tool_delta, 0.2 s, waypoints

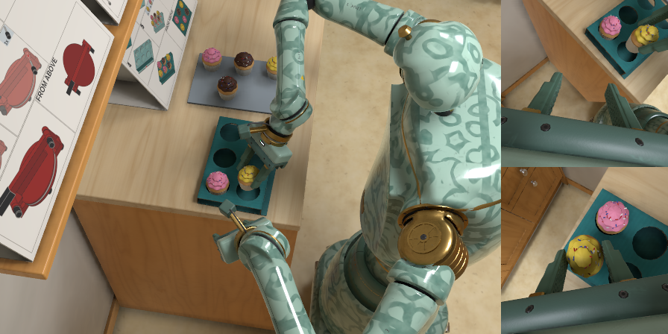R 26 1225 736, -41 86 -29, -56 1 83, 48. L -11 1168 560, -28 79 55, 89 0 46, 60. Base. Camera 1326, 2 85 53, 100 -2 0

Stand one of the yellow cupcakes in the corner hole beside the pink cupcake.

R488500523500500500499 L500500500
